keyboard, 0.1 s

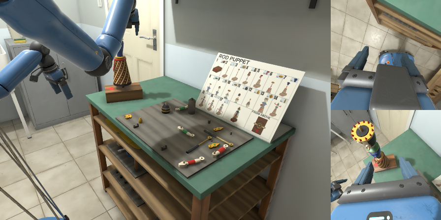R -178 149 1104, -14 72 68, 98 0 20, 73. L -487 412 987, 16 97 19, 77 0 -63, 94. Base. Camera 520, 0 45 89, 100 0 0

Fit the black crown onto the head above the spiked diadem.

R> d12 f17 s12 e2 x4
